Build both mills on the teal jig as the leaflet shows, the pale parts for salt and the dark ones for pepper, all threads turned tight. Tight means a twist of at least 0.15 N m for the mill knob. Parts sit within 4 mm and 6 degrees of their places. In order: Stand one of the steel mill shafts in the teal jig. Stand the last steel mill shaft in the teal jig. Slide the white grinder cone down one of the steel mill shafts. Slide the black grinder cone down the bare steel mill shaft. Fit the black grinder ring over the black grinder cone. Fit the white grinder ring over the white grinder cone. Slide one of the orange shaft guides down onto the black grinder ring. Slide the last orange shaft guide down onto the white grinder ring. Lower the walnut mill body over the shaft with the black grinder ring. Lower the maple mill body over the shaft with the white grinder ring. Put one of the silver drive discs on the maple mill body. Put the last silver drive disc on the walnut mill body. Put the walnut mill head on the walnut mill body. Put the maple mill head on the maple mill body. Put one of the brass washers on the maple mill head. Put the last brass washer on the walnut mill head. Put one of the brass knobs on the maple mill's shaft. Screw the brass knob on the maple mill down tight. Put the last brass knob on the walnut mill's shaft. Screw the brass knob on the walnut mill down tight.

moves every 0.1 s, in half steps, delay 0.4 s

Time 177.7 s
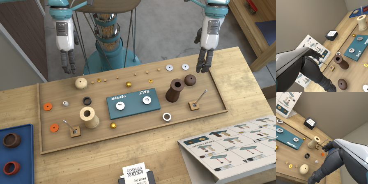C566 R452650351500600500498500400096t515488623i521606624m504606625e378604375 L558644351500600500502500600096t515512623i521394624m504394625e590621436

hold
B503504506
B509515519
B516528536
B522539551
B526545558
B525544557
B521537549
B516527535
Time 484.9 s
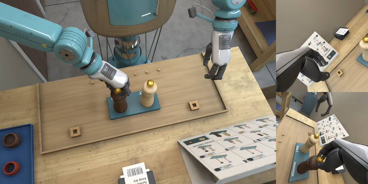C566 R489654322500600501591500458015t512533624i525562625m505564626e400582347 L563642336500600500486500599031t515476624i524430625m507430625e619580402

R498500500500520502500
R498500500500540502500
R500500500500546500500t504526489i497489496m501484492
R500498500500548498500
R500498500500548500500
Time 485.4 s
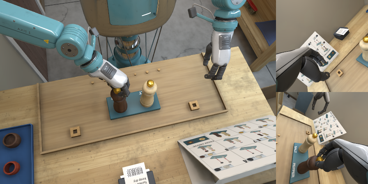C566 R489654322500600500586500449014t517533624i525561625m505564626e400582347 L563642336500600500486500599031t515476624i524430625m507430625e619580402

R500500500500546500500e528498486
R501500502500540500500t502518494i498497499m499484494
R500500502500534500500t497509497i500499500m499493498
R500500502500520500500t498508497i499495499
Rt499512494i499492497m499498499
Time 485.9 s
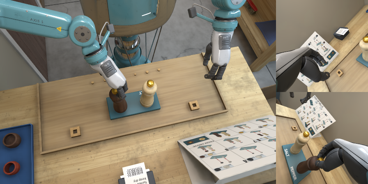C566 R489654322500600500558500418000t520544620i523554622m507558623e404583345 L563642336500600500486500599031t515476624i524430625m507430625e619580402

Rm500497499
Rt500514493i499490496m500494498
R500500500t501513494
R500484500t497490505i501502502m500508504
R500464500t497492505i501501502
R500452500t497494504i501499502
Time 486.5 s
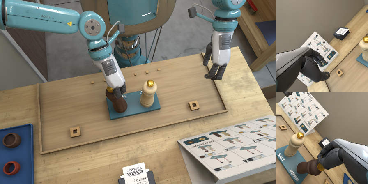C566 R489653322500600500544500410000t518548619i522557624m506552621e408583343 L563642336500600500486500599031t515476624i524430625m507430625e619580402

R500452500t499500501i500496500
R500466500i500494500
Rt501505499i499496499m500498500
R500498500t502515494i498493497m500493497
Rt503524488i497488494m500488494
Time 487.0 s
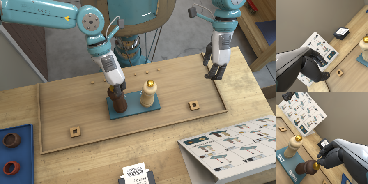C566 R489646322500600500544500410002t515541624i524557626m506559625e406578345 L563642336500600500486500599031t515476624i524430625m507430625e619580402

Rt503520490i498489495m500491495
Rt502510496i498493497m500496499
Rt501501500i499498500m499501501
Rt500496501i499500500m499503502
hold
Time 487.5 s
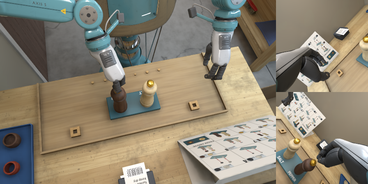C566 R489643322500600500544500410000t515548622i524553625m506554623e406578345 L563642336500600500486500599031t515476624i524430625m507430625e619580402

Ri500499500
Ri500499500
Rt501507497i499496498m500497498
Rt503517493i498491496m500492496
Rt504523488i497488494m500489494
Rt503515493i498492497m500493497
R502500500t502508496i499496498m500497498
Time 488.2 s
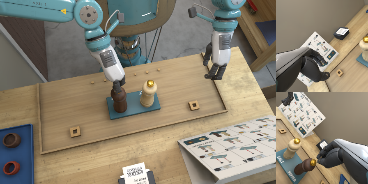C566 R489643322500600500544500410000t515544623i524553626m506557625e406578345 L563642336500600500486500599031t515476624i524430625m507430625e619580402

R504500499t501492501i501507501m500506501
R504500499500484500500t500478503i502514501m500513502
R502500499500460500500t500474503i501519502m500514502e474504512
R499500498500444500500i500513501
R498500500500440500500t500491500i499506500m500505500
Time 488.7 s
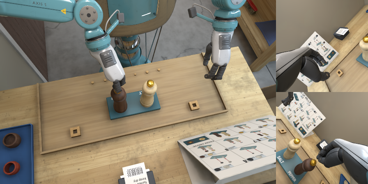C566 R489643322500600500544500410000t515549621i524553625m506555624e407578345 L563642336500600500486500599031t515476624i524430625m507430625e619580402

R500500500500442500500
R500500500500442500500i499500499
R500500500500442500500
R500500500500440500500t500501501i499499500m500499500
R500500498500440500500i500499500
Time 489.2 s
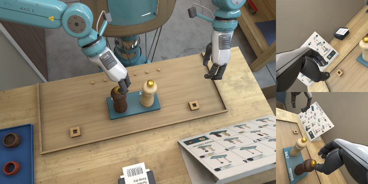C566 R490643322500600500576500435032t515523624i525571626m506570625e400580348 L563642336500600500486500599031t515476624i524430625m507430625e619580402

R500500498500440500500
R500510500500458500500e511518490
R500524502500480500500e506510493
R500534502
R500536500
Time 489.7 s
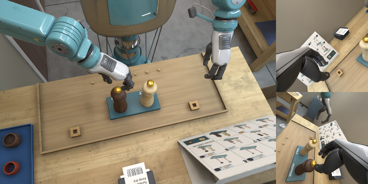C566 R490643322500600500599500483031t515524625i524570626m506570625e399585347 L563642336500600500486500599031t515476624i524430625m507430625e619580402

R500534500
R500530500
R500522500
hold
hold
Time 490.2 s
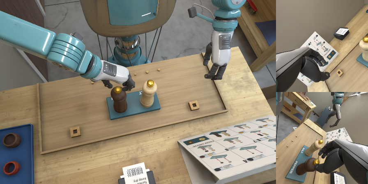C566 R490650322500600500600500497031t515524625i524570626m506570625e400589346 L563642336500600500486500599031t515476624i524430625m507430625e619580402

hold
R496500499t500505500i500495500m500496500
R495498497t500506500i500494500m500495500
Rt500506500i500494500m500495500
Rt500505500i500494500m500495500
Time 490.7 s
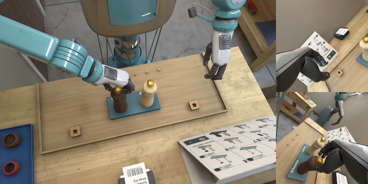C566 R490654322500600500600500497031t515524625i524570626m506570625e401590345 L563642336500600500486500599031t515476624i524430625m507430625e619580402

Rt500500499i500499500m500495500
Rt500502499i499498499m500499499
R500502500t501513496i499494498m500496498
Rt502524493i498489497m500492496
Rt502522493i498489497
